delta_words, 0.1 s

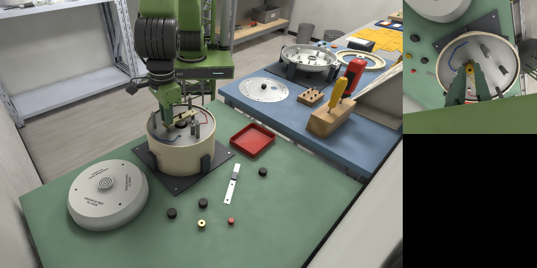R -97 433 549, 0 100 0, -52 0 85, 17. Base. Camera 585, 0 66 75, 100 0 0

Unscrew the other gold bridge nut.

R ccw 20 close 17 B500500500
